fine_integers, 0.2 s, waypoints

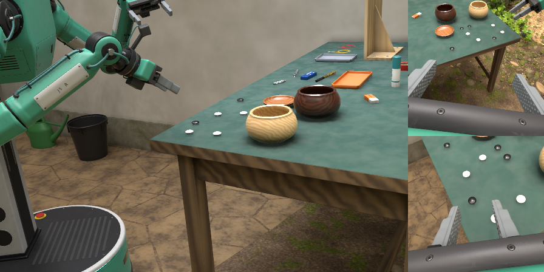R 537 -368 127, 67 40 -63, 53 -85 3, 46. L 502 113 265, 39 -81 -43, -92 -37 -14, 110. Camera 573 -1566 425, 3 94 -35, 99 -7 -10
53688,-36843,12744,-25496,-7557,-12246,4557,50220,11261,26546,18531,-13667,12892,11000

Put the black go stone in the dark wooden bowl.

55937,-34294,9638,-25741,-7140,-11940,4557,50277,11347,26505,18515,-13654,12908,11000
